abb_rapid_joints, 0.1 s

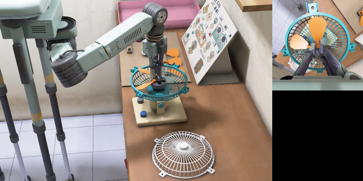R joints 80 105 -67 115 -66 104 -97, 600 -133 186, 0 -1 -100, 67 74 -1, 11. Torso joints 609. Base. Camera 578 -1473 1084, -3 81 -59, 100 2 -3
MoveAbsJ [80.3,105.2,-67.2,115.0,-66.1,103.6,-97.1], vmax, fine, tool0;
g_MoveTo 11.0;
Set_torso [609.5];
Set_base [0.0,0.0,0.0];

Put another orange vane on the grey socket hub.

MoveAbsJ [80.4,104.9,-67.5,115.4,-66.5,103.3,-97.0], vmax, fine, tool0;
g_MoveTo 0.2;
